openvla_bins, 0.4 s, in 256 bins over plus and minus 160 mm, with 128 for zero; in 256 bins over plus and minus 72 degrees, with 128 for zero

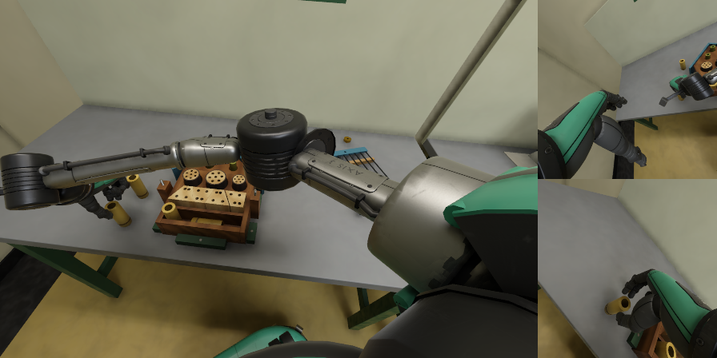R -366 60 498, -4 67 74, -24 -73 64, 36, tips 15 22 124, 24 73 125, 6 73 125, -10 40 66, -21 39 59. L -469 -8 125, -4 67 74, 31 71 -62, 96, tips 15 12 123, 21 -106 124, 4 -106 125, -13 -107 122, -28 -104 102. Base. Head -28 43. Camera 505, 4 -67 -74

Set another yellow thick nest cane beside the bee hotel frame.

128 129 129 128 128 128 69 128 132 128 128 126 128 128 126 128 128 128 128 128 128 127 128 128 128 128 128 128 255 128 128 128 128 128 128 128 128 128 128 128 128 128 128 128 128 128 128 128 128
